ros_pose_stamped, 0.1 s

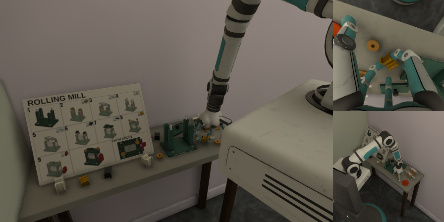R 506 -225 833, 5 5 -100, 80 59 7, 123, tips 0 -102 141, 20 -6 147, 25 35 147, -37 51 146, -17 -5 147. Base. Camera 45 405 1364, 68 -57 -46, -64 -77 0
pose: {position: {x: 0.5060, y: -0.2250, z: 0.8333}, orientation: {x: 0.449, y: 0.893, z: 0.032, w: 0.013}}
gripper: {position: 0.1232}
thumb: {thumb_x: 0.0000, thumb_y: -0.1023, thumb_z: 0.1406}
index: {index_x: 0.0197, index_y: -0.0061, index_z: 0.1472}
middle: {middle_x: 0.0254, middle_y: 0.0347, middle_z: 0.1466}
ring: {ring_x: -0.0373, ring_y: 0.0513, ring_z: 0.1464}
little: {little_x: -0.0173, little_y: -0.0054, little_z: 0.1467}
base: {forward: 0.0000, left: 0.0000, turn_left: 0.000}

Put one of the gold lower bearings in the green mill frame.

pose: {position: {x: 0.5068, y: -0.2245, z: 0.8716}, orientation: {x: 0.453, y: 0.891, z: 0.031, w: 0.016}}
gripper: {position: 0.1231}
thumb: {thumb_x: 0.0000, thumb_y: -0.1025, thumb_z: 0.1405}
index: {index_x: 0.0087, index_y: -0.0048, index_z: 0.1425}
middle: {middle_x: 0.0258, middle_y: 0.0351, middle_z: 0.1465}
ring: {ring_x: -0.0379, ring_y: 0.0517, ring_z: 0.1471}
little: {little_x: -0.0058, little_y: -0.0045, little_z: 0.1407}
base: {forward: -0.0001, left: -0.0001, turn_left: 0.000}
